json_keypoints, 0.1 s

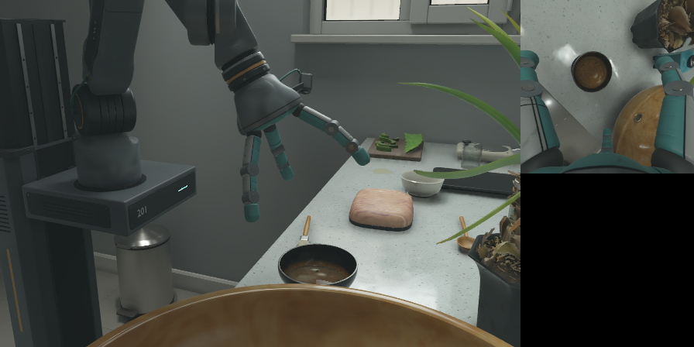R 617 -266 1045, 50 5 -86, 51 -83 25, 142, tips 0 -100 137, 71 41 147, -87 50 137. Camera 788 -844 1237, -36 89 -29, 93 38 0
{"arm": {"points": [557.0, -272.0, 1148.9, 576.2, -199.1, 1025.2, 658.1, -333.2, 1065.2], "thumb": [0.0, -99.7, 136.7], "index": [70.7, 40.8, 146.7], "middle": [-86.9, 50.5, 136.5]}}

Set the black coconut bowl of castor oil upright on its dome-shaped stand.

{"arm": {"points": [551.3, -272.8, 1168.6, 569.4, -200.4, 1044.5, 651.7, -334.3, 1084.3], "thumb": [0.0, -99.1, 137.4], "middle": [-87.0, 50.4, 136.4]}}
